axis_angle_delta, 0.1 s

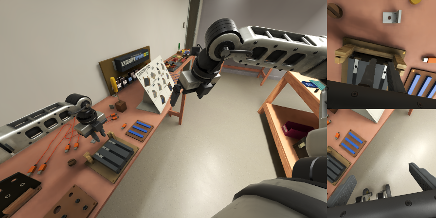R 387 -250 311, 37 0 -93, 0 -100 0, 110. L 538 118 93, 0 0 -100, 64 -77 0, 23. Base. Camera 118 -34 542, 70 -31 -64, -41 -91 0

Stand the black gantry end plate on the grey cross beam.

right position: 0.0 0.0 0.0
left position: 0.1 0.2 1.8
base: 0.0 0.0 0.0
